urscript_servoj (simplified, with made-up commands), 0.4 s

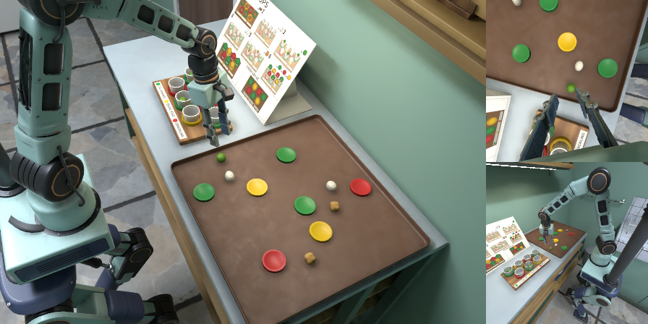R joints -34 17 -19 115 -9 46 82, 459 75 103, 11 -18 -98, -87 -50 0, 43. Torso joints 289. Base. Camera 135 -652 918, 31 57 -76, 89 -45 4
servoj([-0.5851, 0.2909, -0.3245, 2.0086, -0.1513, 0.8072, 1.4240])
rq_move(175)
set_torso([0.289])
set_base([0.000, 0.000, 0.0000])

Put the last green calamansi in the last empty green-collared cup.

servoj([-0.5566, 0.2889, -0.3433, 2.0209, -0.1480, 0.7963, 1.4168])
